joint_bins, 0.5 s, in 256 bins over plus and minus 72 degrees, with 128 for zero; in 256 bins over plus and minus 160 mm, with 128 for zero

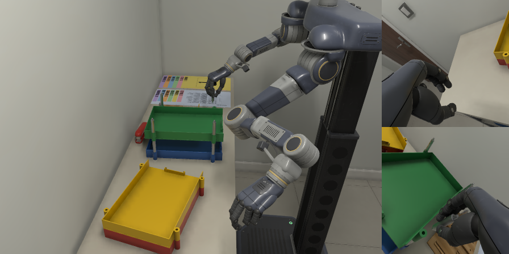R joints 87 69 -115 123 36 -39 31, 415 -204 210, 17 7 -98, 90 40 18, 5, tips 15 35 124, 24 53 125, 6 57 125, -10 42 56, -22 42 51. L joints 19 51 84 101 -6 -90 -74, 303 599 222, 14 10 -99, -81 -57 -17, 28, tips 15 -25 124, 24 -68 125, 6 -69 125, -10 -40 66, -22 -39 60. Torso joints 753. Base. Camera 383 1202 868, 9 -85 -52, -99 -10 0

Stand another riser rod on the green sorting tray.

130 127 125 129 126 129 128 0 128 128 128 128 128 128 128 128 128 128 128 128 128 128 128 128 128 128 128 128 128 128 75 128 128 128 128 128 128 128 128 128 128 128 128 128 128 128 128 128 128 128
